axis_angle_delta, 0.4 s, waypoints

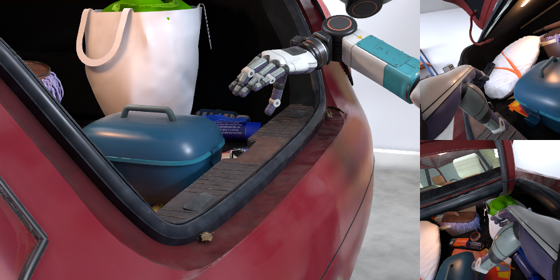R 638 100 438, 40 70 -59, 87 -49 1, 93, tips 15 -10 122, 21 103 119, 4 105 123, -13 105 119, -28 101 98. L 457 392 216, 45 35 -82, -34 -79 -52, 93, tips 15 10 122, 21 -103 119, 4 -105 123, -13 -106 119, -28 -102 98. Camera 36 1575 483, 38 -88 -27, -92 -39 -3

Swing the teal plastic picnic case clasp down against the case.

right position: 0.0 0.0 0.0
left position: 4.3 0.0 -0.7; rotation: 0.27 0.76 -0.59 17.4
